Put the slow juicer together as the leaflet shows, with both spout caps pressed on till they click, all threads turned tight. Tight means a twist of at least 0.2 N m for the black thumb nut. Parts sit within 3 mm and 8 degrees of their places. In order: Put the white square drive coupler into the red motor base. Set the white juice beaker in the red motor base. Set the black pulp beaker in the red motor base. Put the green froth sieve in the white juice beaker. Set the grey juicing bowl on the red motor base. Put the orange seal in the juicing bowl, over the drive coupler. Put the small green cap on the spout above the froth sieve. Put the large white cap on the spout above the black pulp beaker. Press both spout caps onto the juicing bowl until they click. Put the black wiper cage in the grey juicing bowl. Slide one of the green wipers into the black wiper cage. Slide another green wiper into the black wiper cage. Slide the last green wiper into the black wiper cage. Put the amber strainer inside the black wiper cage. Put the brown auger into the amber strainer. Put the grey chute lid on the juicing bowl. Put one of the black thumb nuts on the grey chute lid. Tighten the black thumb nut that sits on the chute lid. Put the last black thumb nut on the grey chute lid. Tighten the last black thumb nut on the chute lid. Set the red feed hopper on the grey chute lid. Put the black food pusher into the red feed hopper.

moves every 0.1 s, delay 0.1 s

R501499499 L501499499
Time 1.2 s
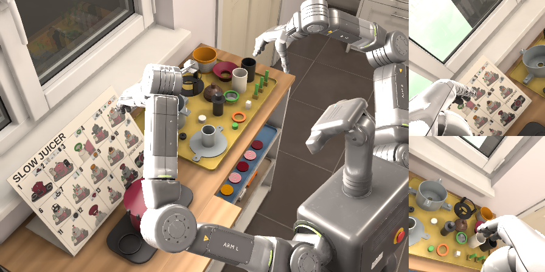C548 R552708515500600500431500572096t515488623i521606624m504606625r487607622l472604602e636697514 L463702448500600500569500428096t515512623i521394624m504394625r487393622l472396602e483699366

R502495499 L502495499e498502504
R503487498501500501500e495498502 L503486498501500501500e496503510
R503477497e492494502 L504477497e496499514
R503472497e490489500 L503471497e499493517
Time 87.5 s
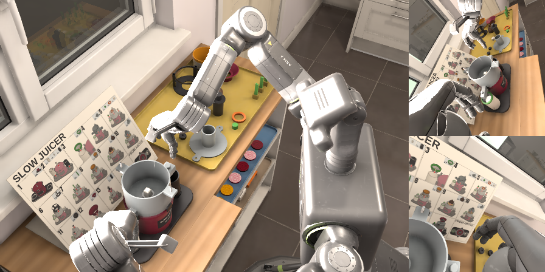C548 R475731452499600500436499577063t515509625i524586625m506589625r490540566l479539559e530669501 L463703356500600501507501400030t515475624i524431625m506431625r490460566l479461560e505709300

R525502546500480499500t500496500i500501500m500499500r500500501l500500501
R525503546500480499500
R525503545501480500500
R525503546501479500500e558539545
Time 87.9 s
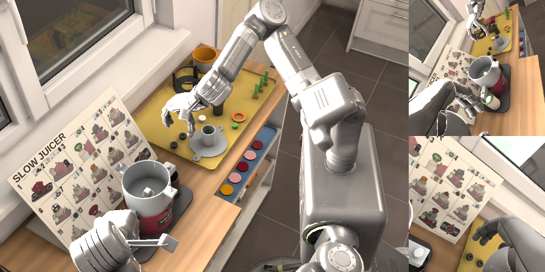C548 R485733470499600499417500555062t515509625i524586625m506586625r490540566l478539559e547678525 L464703356500600501507501400030t515475624i524431625m506431625r490460566l479461560e505709300

R525504544501479500500
R525505542500479499500
R524508540500479499500
R523510538500479500500
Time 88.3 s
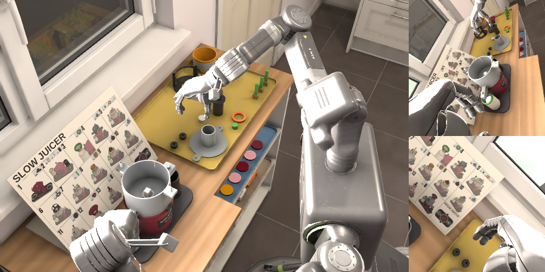C548 R495735488500600499404500528064t515507625i524586625m506587625r490540566l478539560e571696541 L464703357500600500507500400030t515475624i524431625m506431625r490460566l479461560e506709300

R524513536501480500500
R525517537501483500500
R528523538501485499500e544552494
R530530539500487500500e546554488
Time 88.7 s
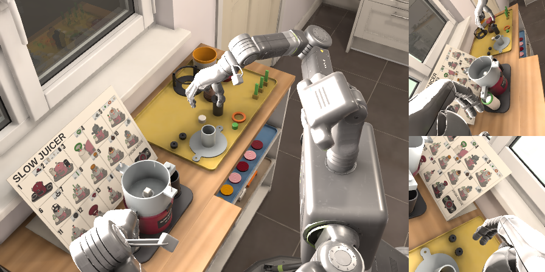C548 R504740503500600499400500501064t515507625i524586625m506587625r490540566l478539560e591717544 L464703357500600500507500400030t515475624i524431625m506431625r490460566l479461560e505709300

R531535536500488500500e544550483
R532540535501489499500e542544479
R530540531501489500500e537536477
R530543530501489500500e533531475
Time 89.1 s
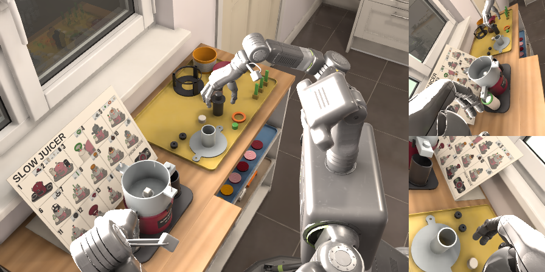C548 R517754518500600499401500484064t515507625i524586625m506587625r490540566l478539560e609738538 L464703357500600500507500400030t515475624i524431625m506431625r490460566l479461560e505709300

R529542528501489500500e529525476
R528541527501489499500e523519479
R524535523501491499500e517514483
R517525517501493500500e511510488
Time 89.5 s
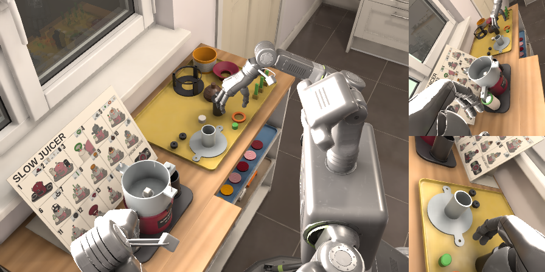C548 R528772530500600499405500469064t515507625i524586625m506587625r490540566l478539560e622749528 L464703357500600500507500400030t515475624i524431625m506431625r490460566l479461560e505709300

R511516511500495500500
hold
R501501501
hold
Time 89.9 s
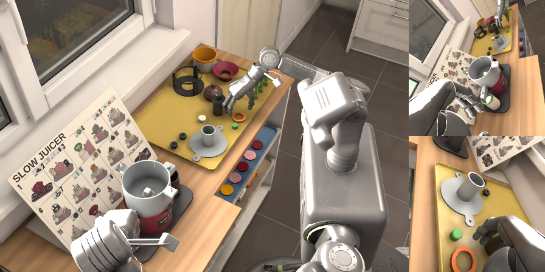C548 R534779535500600499407500462064t515507625i524586625m506587625r490540566l478539560e625751524 L464703357500600500507500400030t515475624i524431625m506431625r490460566l479461560e505709300

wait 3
R499499499
R498499498
hold
hold
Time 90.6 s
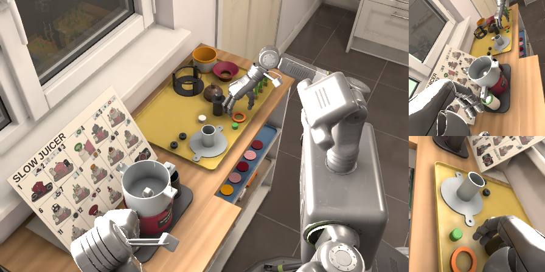C548 R533780535500600500407500462064t515507625i524586625m506587625r490540566l478539560e625751525 L464703357500600500507500400030t515475624i524431625m506431625r490460566l479461560e505709300

hold
R500507499501500500500
R500515499
R500518499
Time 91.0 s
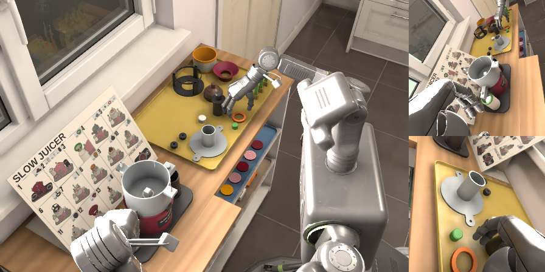C548 R533781535500600500407500462064t515507625i524586625m506587625r490540566l478539560e625751525 L464703357500600500507500400030t515475624i524431625m506431625r490460566l479461560e505709300

R500515500500500501500e502506495
R500509500e501506496
hold
R500500499t500499500i500499500m500499500
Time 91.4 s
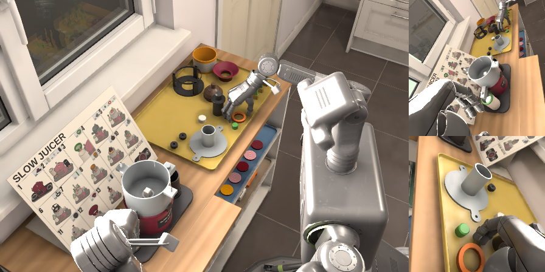C548 R533787535499600500407500463064t515507625i524586625m506586625r490540566l478539560e626753523 L464703357500600500507500400030t515475624i524431625m506431625r490460566l479461560e505709300

Rt500504500i500497500m500497500r500500499l501500499
Rt500508499i499495500m500495499r500500497l501500497
Rt500507500
Rt500506500i500496500m500496500r500500497l501500497
R499494499t500505500i500496500m500496500r500500497l500500498
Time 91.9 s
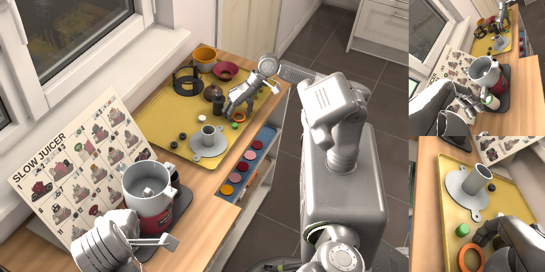C548 R533787535500600500407500462055t515512625i523582625m506582624r490540564l479539557e626753523 L464703357500600500507500400030t515475624i524431625m506431625r490460566l479461560e505709300

R498484496r500500497l500500498
R495471490t500504500i500497500m500497500l500501498e495493507
R490461483t500503500i500497500m500497500r500501498e490492511
R483459474t500503500i500496500m500497501r500500505l500499505e484488516
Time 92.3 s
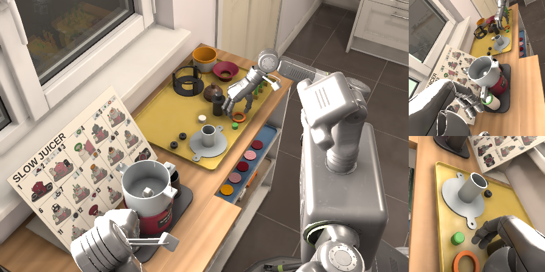C548 R532779532500600500407500462045t515517625i523577625m506577625r490540560l479540554e625751524 L464703357500600500507500400030t515475624i524431625m506431625r490460566l479461560e505709300

R476465465t500504500i500495500m500496501e479483520
R471473460t500504500i500495500m500496500e475480522
R475481465t500504500i500495500m500495500e476481519
R487489481t500504500i500495500m500495500
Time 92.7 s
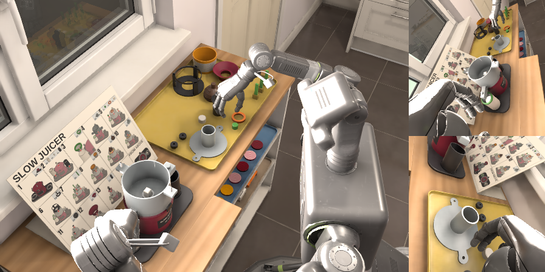C548 R522766518500600501407500462036t515521625i523572625m506573625r490540565l479539559e617745532 L464703357500600500507500400030t515475624i524431625m506431625r490460566l479461560e505709300

Rt500504500i500495500m500495500
Rt499505500i500495500m500495500
Rt499505500i500495500m500495500
Rt500505500i500495500m500495500
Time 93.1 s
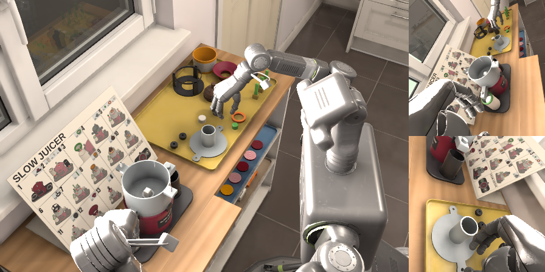C548 R520764516500600500407500462024t515526625i523565625m506566625r490540566l479539559e614742535 L464703357500600500507500400030t515475624i524431625m506431625r490460566l479461560e505709301

Rt500505500i500495500m500495500
Rt500505500i500495500m500495500
Rt500505500i500495500m500495500
Rt500505500i500494500m500495500
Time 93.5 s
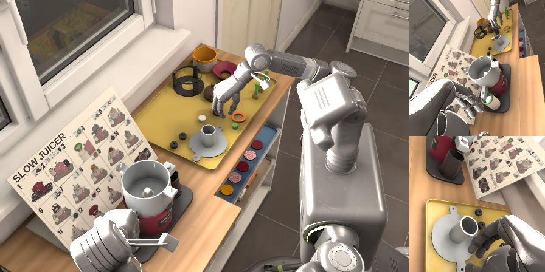C548 R520764516500600500407500462012t515533625i523559626m506560626r490540566l479539559e614742535 L464703357500600500507500400030t515475624i524431625m506431625r490460566l479461560e505709300

Rt500505500i500494500m500495500
Rt500505500i500494500m500495500
R501499500t500498500i500503500m500503500
R505501507t500491500i501514501m500510500
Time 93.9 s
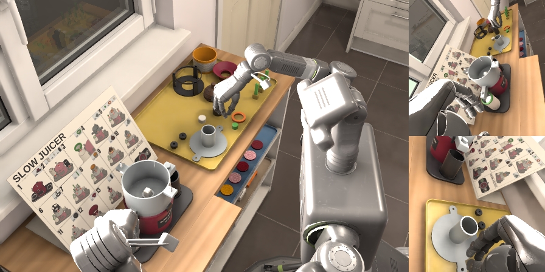C548 R520764516500600500407500462000t515538625i524552626m506554626r490540566l479539559e614742535 L464703357500600500507500400030t515475624i524431625m506431625r490460566l479461560e505709300

R510505515t500485500i500517500m500515500
R518514524t500483500i500517500m500516500
R523522529t500482500i500515499m500518500e521518482
R524527530t500483499i500517499m500517499e519518481
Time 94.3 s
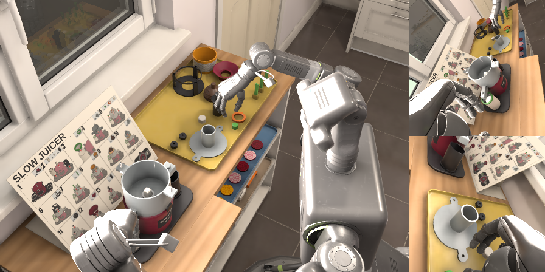C548 R525768523500600500407500462035t515522625i524572626m506572626r490540566l479539559e618745532 L464703357500600500507500400030t515475624i524431625m506431625r490460566l479461560e505709300

R520526528m500512500e515514484
R513521522500500499500t500494500e508507491
R508515516
R503507508
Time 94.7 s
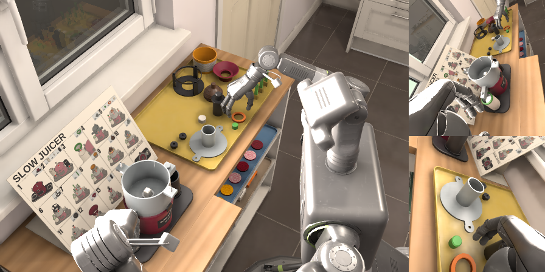C548 R532778533500600499407500462063t515507624i524586625m506586626r490540566l479539559e624751525 L464703357500600500507500400030t515475624i524431625m506431625r490460566l479461560e505709300

hold
hold
hold
R500507499
R500515499
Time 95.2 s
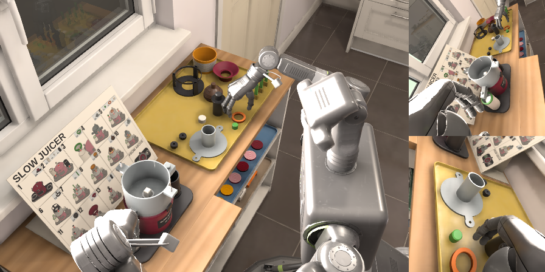C548 R533780535500600500407500462064t515507625i524586625m506586626r490540566l479539559e625751525 L464703357500600500507500400030t515475624i524431625m506431625r490460566l479461560e505709300

R500518499
R500514500501500501500e502506495
R500508500
hold
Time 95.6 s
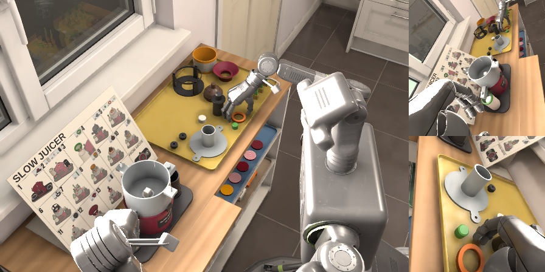C548 R533786535500600501407500462064t515507625i524586625m506587626r490540566l479539559e626752524 L464703357500600500507500400030t515475624i524431625m506431625r490460566l479461560e505709300

R500500499
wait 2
Rt500504500i500494500m500495500
hold
Rt500504500i500495500m500495500
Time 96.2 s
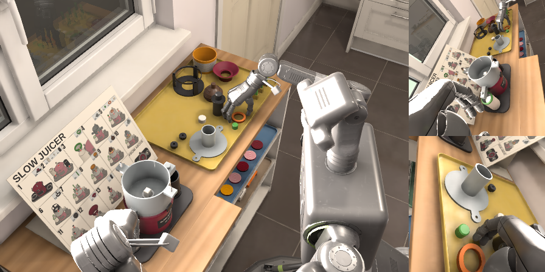C548 R533787535499600501407500462060t515509625i524583625m506584625r490540566l479539559e626753523 L464703357500600500507500400030t515475624i524431625m506431625r490460566l479461560e505709300

R500500500t500504500i500495500m500495500
Ri500495500m500495500
Rt500504500i500495500m500495500
Rt500504500i500495500m500495500
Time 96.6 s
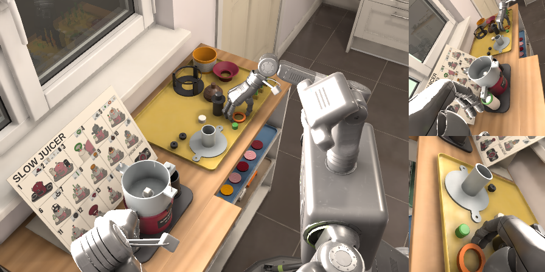C548 R533787535500600501407500462050t515512625i524577625m506578625r490540566l479539559e626753523 L464703357500600500507500400030t515475624i524431625m506431625r490460566l479461560e505709300

Rt500504500i500495500m500495500
Rt500500499i500501500m500495500
Rt500501500i500499500m500499500
Rt500505500i500498500m500499500r500500499l500501499
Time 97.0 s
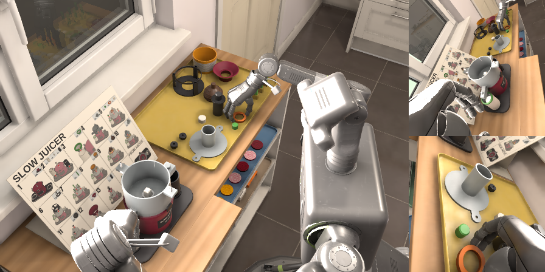C548 R533787535500600501407500462046t515512624i524574625m506574626r490540566l479539559e626753523 L464703357500600500507500400030t515475624i524431625m506431625r490460566l479461560e505709300

Rr500500497l501501498
R500494499t500506500i500497500m500498500l501500497
R500483497i500496499m500497499r500500497l500500497
R496472490t500505499m500496499r500501498e495493507
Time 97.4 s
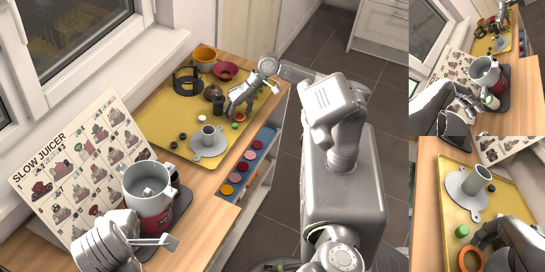C548 R533785535500600501407500462043t515514625i524573626m506573626r490540563l479539557e626753523 L464703357500600500507500400030t515475624i524431625m506431625r490460566l479461560e505709300

R490464480t500505499l500501499e490491511
R482464470e484490515
R475470463e479485519
R470475459e473480523
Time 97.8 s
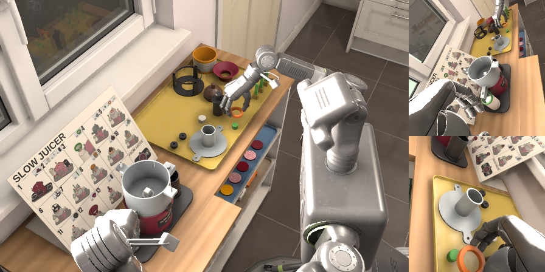C548 R528772526500600501407500462040t515516624i524571625m506572625r490541561l479540555e623750527 L464703357500600500507500400030t515475624i524431625m506431625r490460566l479461560e505709301

R469477458e469476524
R469477457e464471524
R469475457e462458524
R469476457e459450522
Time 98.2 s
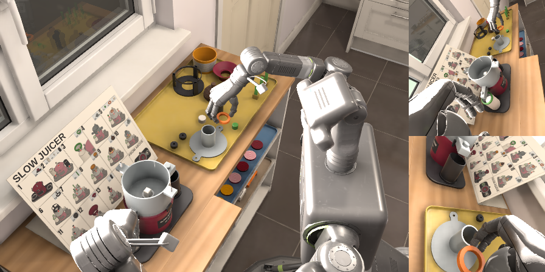C548 R515763509500600501407501462040t515516624i524571625m506571625r490541561l479540555e610740537 L464703357500600500507500400030t515475624i524431625m506431625r490460566l479461560e505709301

R469476456
R469477457
R469476457
R469476458
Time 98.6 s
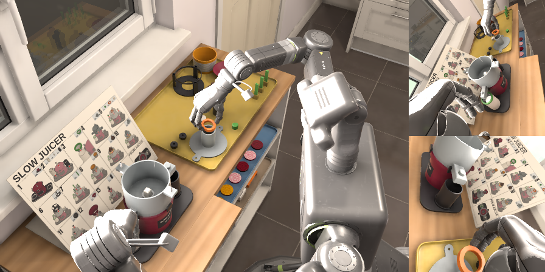C548 R502754491500600501407501462040t515516624i524571625m506571625r490541561l479540555e591718544 L464703357500600500507500400030t515475624i524431625m506431625r490460566l479461560e505709300

R470476458
R470476457
R470476457e451456479
R470476457e453459474
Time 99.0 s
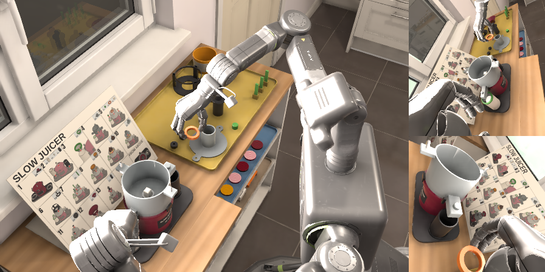C548 R490744474500600501407501462040t515516624i524571625m506571625r490541561l479540555e569699541 L463703357500600500507500400030t515475624i524431625m506431625r490460566l479461560e505709300

R470476458e456464471
R470476458e458469468
R470476457e460472465
R471479457e462477463
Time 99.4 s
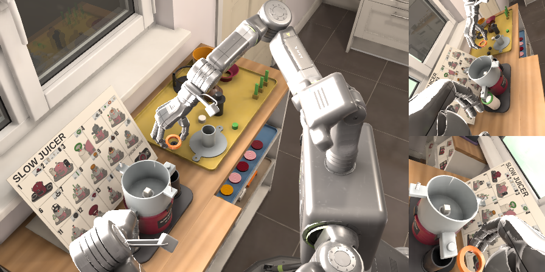C548 R477735457500600501407501462040t515516624i524571625m506571625r490541561l479540555e551683529 L463703356500600500507500400030t515475624i524431625m506431625r490460566l479461560e505709300

R471484456e463482461
R472496456e464487460
R476513457
R483528464
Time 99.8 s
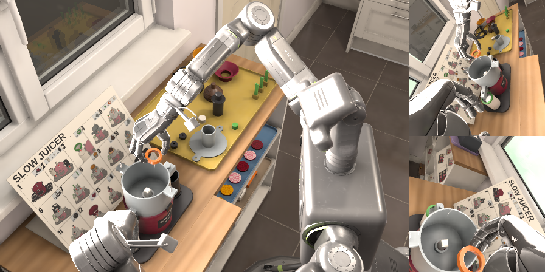C548 R465731439501600501407501462040t515516624i524571625m506571625r490541561l479540555e535675514 L463703356500600500507500400030t515475624i524431625m506431625r490460566l479461560e505709300

R491538475
R498538485
R502531493e489507491
R503518497e495503496
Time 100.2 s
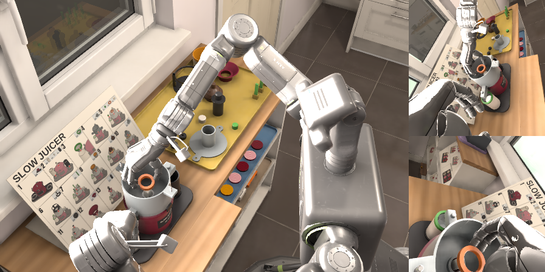C548 R461746429500600501407501462040t515516624i524571625m506571625r490541561l479540555e525678504 L463703356500600500507500400030t515475624i524431625m506431625r490460566l479461560e505709300

R502507499
hold
hold
hold
hold
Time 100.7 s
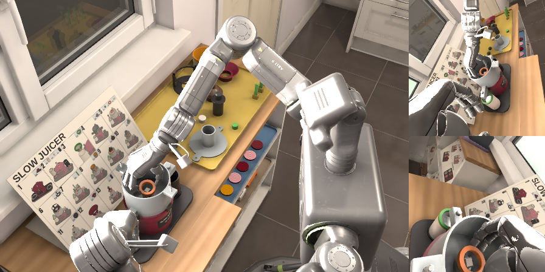C548 R461749428500600501407500463040t515516624i524571625m506571625r490541561l479540555e523679503 L463703356500600501507500400030t515475624i524431625m506431625r490460566l479461560e505709300

R501499502t501504500i499497500m500498499r499500499
R502499503
hold
hold
hold
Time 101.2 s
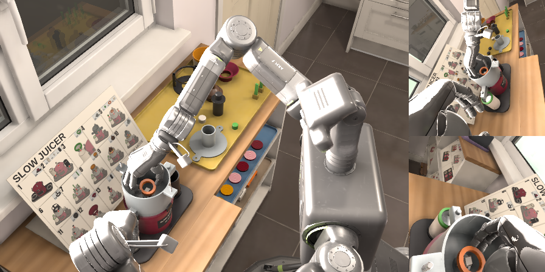C548 R461749429500600501407500463039t515516624i523570625m506571625r490541561l479540555e524679503 L463703356500600501507500400030t515475624i524431625m506431625r490460566l479461560e505709300

R501499501498500501500
R502500501497500502500
R502501501496500502500
R501501501496501502500
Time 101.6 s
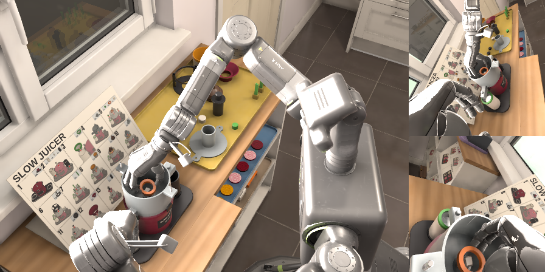C548 R462749428498600498407498463039t515516624i523570625m506571625r490541561l479540555e524680504 L463703356500600501507500400030t515475624i524431625m506431625r490460566l479461560e505709300

R501506501
R501511501499500501500
R501515501
R501515501
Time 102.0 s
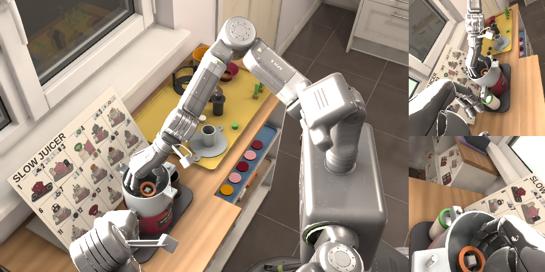C548 R461753428497600495407495463039t516516624i523570625m506571625r490541561l479540555e524682506 L463703356500600500507500400030t515475624i524431625m506431625r490460566l479461560e505709300

R501512500
R501507500
R502504501
R502501501t499505500i500497500
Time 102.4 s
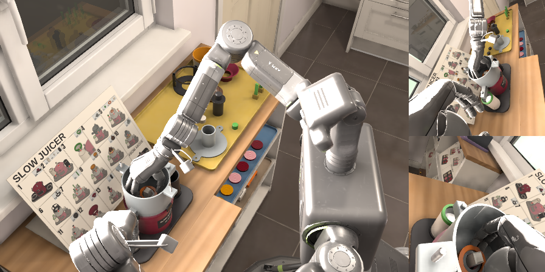C548 R461757428496600495407495463042t515515624i523571625m506572625r490541561l479540555e522685506 L463703356500600500507500400030t515475624i524431625m506431625r490460566l479461560e505709300

hold
hold
hold
Rt500505500i500497500m500497500
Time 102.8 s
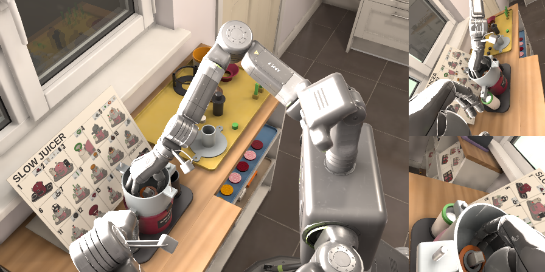C548 R461758428496600495407495463044t515513625i524572626m506573625r490541561l479540555e522685506 L463703356500600500507500400030t515475624i524431625m506431625r490460566l479461560e505709300

Rt500502500i500499500m500499500
Rt500500499i500501500m500500499
Rt500499500m500501500
Rt500499500i500502500m500502500
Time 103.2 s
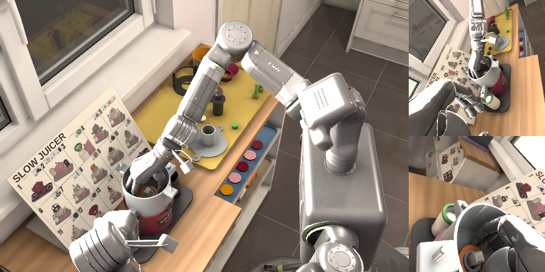C548 R461758428497600495407495463047t514512624i524573626m506574625r490541561l479540555e522685506 L463703356500600500507500400030t515475624i524431625m506431625r490460566l479461560e505709300

R501497501t500498500i500502500m500502500
R501487501t500495500i500507500m500506500r500500501l500500501e504491499
R501475501i499509499m500507500r500500502l500500502e508485499
R500463503t500499500
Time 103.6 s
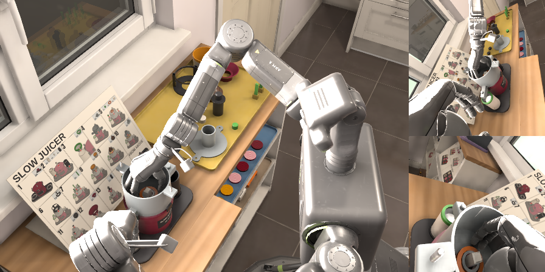C548 R461755429497600495407495463055t514508625i524578626m506579625r490541561l478540556e523684506 L463703356500600500507500400030t515475624i524431625m506431625r490460566l479461560e505709300

R500456508500499500500t501502500m500504500r500500502l500500502
R499449515501498500500t501503500r500500502
R501450522501497500500m500501500r500500502e520489514
R510462533502495501500r500500502l501500501e526495524
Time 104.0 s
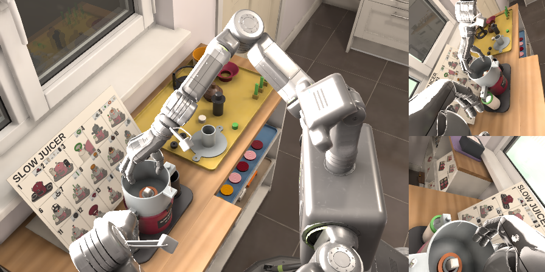C548 R461737432496600496408495461059t515509625i523584625m506584625r490541564l478540558e528678508 L463703356500600501507501400030t515475624i524431625m506431625r490460566l479461560e505709300

R521480542502493501500e531505534
R531501546502493500500l501499501e535515540
R535514545502493500500
R536521544503493501500
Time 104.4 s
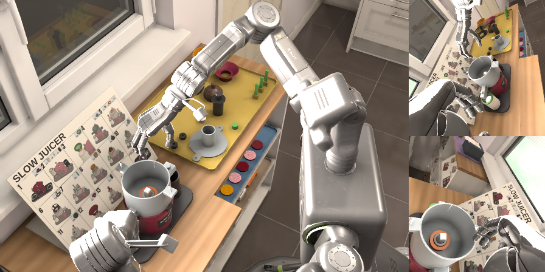C548 R470731449496600498412495453058t515510625i523584625m506584625r490541566l479540559e541679521 L464703356500600500507500400030t515475624i524431625m506431625r490460566l479461560e505709300

R536522543503493501500
R536522542502493500500
R537521543502493500500e548535528
R536521543503493500500e550535523
